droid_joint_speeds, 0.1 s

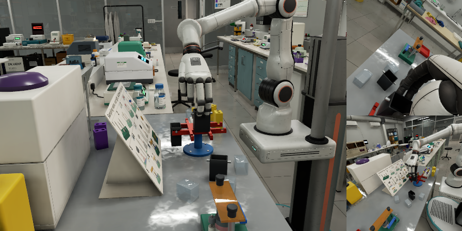R joints -15 -5 112 17 78 -108, 441 244 1049, -1 0 -100, 5 100 0, 35, tips 21 38 177, 34 93 178, 9 95 178, -15 61 79, -31 59 72. Torso joints 449. Base. Camera 652 1279 1374, -10 -94 -31, -99 11 -2

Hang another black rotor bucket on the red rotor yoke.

[0.00, -0.01, 0.07, 0.06, -0.12, 0.08, 0.86, 0.000, 0.000, 0.000, 0.000, 0.000, 0.000, 0.000, 0.000, 0.000, 0.000, 0.000, 0.000, 0.000, 0.000, 0.000, 0.000, 0.000, 0.000, 0.00]
